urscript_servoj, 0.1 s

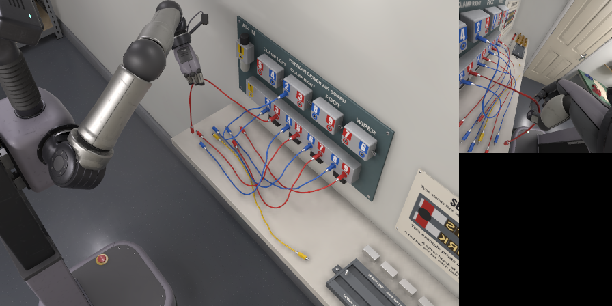R joints 133 2 48 82 123 103 -7, 484 -48 293, 22 -10 -97, -41 -91 0, 0, tips 14 35 91, 16 42 92, 6 38 52, -9 37 47. Torso joints 774. Base. Camera -62 -953 1269, 36 52 -77, 80 -60 -4
servoj([2.3278, 0.0349, 0.8464, 1.4257, 2.1532, 1.7991, -0.1285])
rq_move(255)
set_thumb([0.014, 0.035, 0.091])
set_index([0.016, 0.042, 0.092])
set_middle([0.006, 0.038, 0.052])
set_ring([-0.009, 0.037, 0.047])
set_torso([0.774])
set_base([0.000, 0.000, 0.0000])

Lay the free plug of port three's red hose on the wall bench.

servoj([2.3293, 0.0343, 0.8472, 1.4266, 2.1538, 1.7999, -0.1273])
set_thumb([0.016, 0.045, 0.085])
set_index([0.018, 0.033, 0.085])
